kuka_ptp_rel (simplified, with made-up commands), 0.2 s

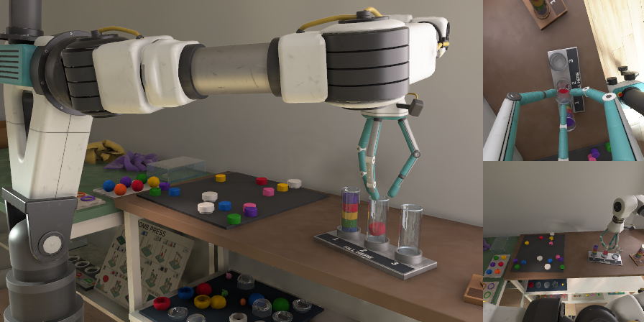R joints 104 70 -92 93 -87 96 69, 525 -389 125, 0 0 -100, -69 72 0, 32, tips 0 -22 199, 19 11 199, -20 11 199. Torso joints 271. Base. Camera -293 -916 388, 64 73 -21, 75 -66 0

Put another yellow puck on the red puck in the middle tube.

PTP_REL {A1 0.89, A2 -0.52, A3 0.57, A4 -0.24, A5 0.42, A6 1.37, A7 0.35}
GRIP(40.2)
SET_thumb({thumb_x 0.0, thumb_y -3.5, thumb_z 0.0})
SET_index({index_x 2.9, index_y 1.6, index_z -0.1})
SET_middle({middle_x -2.2, middle_y 1.3, middle_z 0.0})
